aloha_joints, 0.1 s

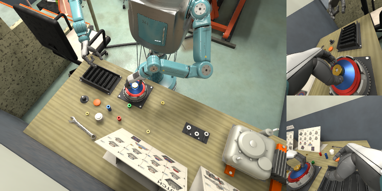R joints 56 76 -65 121 76 -20 60, 477 -193 176, 0 79 -62, 100 0 0, 28, tips 15 17 124, 15 76 125, 6 43 74. L joints 54 31 -55 113 46 -73 16, 478 55 100, 0 0 -100, -67 75 0, 45, tips 16 -16 124, 24 -76 125, 6 -76 125. Torso joints 262. Base. Camera 897 343 977, -39 -21 -90, -47 88 -1
[0.943, 0.539, -0.967, 1.966, 0.811, -1.276, 0.273, 0.47, 0.016, -0.016, 0.124, 0.024, -0.076, 0.125, 0.006, -0.076, 0.125, 0.972, 1.326, -1.136, 2.115, 1.334, -0.341, 1.048, 0.29, 0.015, 0.017, 0.124, 0.015, 0.076, 0.125, 0.006, 0.043, 0.074, 0.262, 0.000, 0.000, 0.000]

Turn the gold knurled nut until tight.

[0.944, 0.539, -0.968, 1.965, 0.813, -1.276, 0.271, 0.39, 0.015, -0.020, 0.124, 0.024, -0.071, 0.125, 0.006, -0.071, 0.125, 0.972, 1.326, -1.136, 2.115, 1.334, -0.341, 1.049, 0.29, 0.015, 0.018, 0.124, 0.015, 0.076, 0.125, 0.006, 0.043, 0.074, 0.262, 0.000, 0.000, 0.000]
